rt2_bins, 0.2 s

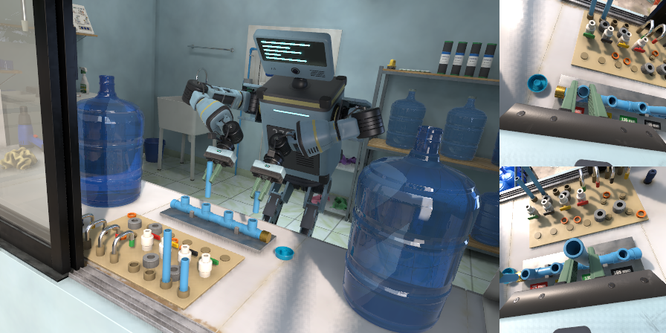R 606 -102 178, 67 0 -74, -1 -100 0, 20. L 607 102 168, 66 0 -75, 1 -100 1, 20. Base. Camera 1607 598 608, -84 -45 -29, -50 86 10

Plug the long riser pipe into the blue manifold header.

0 132 128 115 128 128 128 254 133 127 122 128 128 128 255 128 128 128
